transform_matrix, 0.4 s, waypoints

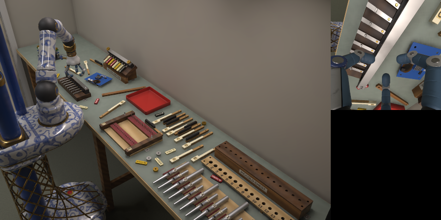R 366 398 100, 6 3 -100, 100 3 6, 47, tips 0 -32 133, 27 16 132, -27 16 133. Base. Camera -298 -1533 1153, 48 67 -57, 81 -59 -2
matrix: -0.034 0.998 0.055 0.366 0.999 0.032 0.033 0.398 0.031 0.056 -0.998 0.100; gripper: 0.047; thumb: 0.000 -0.032 0.133; index: 0.027 0.016 0.132; middle: -0.027 0.016 0.133
base: 0.000 0.000 0.000

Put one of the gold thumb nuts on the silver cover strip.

matrix: -0.043 0.998 0.049 0.366 0.999 0.042 0.022 0.398 0.020 0.049 -0.999 0.100; gripper: 0.063; thumb: 0.000 -0.044 0.143; index: 0.039 0.022 0.142; middle: -0.038 0.022 0.143
